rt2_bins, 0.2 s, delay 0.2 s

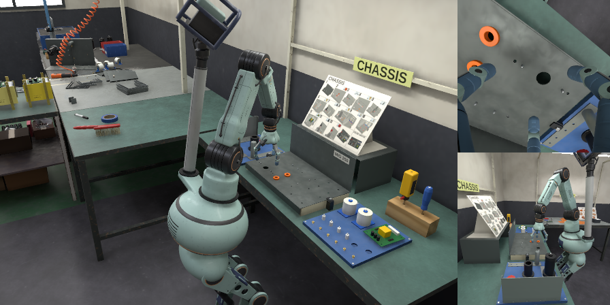R 314 207 98, 0 -1 -100, -8 100 -1, 101, tips 0 -62 147, 49 28 147, -49 29 147. Base. Camera -599 -1187 961, 40 80 -45, 90 -44 0

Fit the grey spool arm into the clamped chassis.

0 133 163 141 128 129 125 130 128 133 128 123 125 128 133 125 128 128 128 128
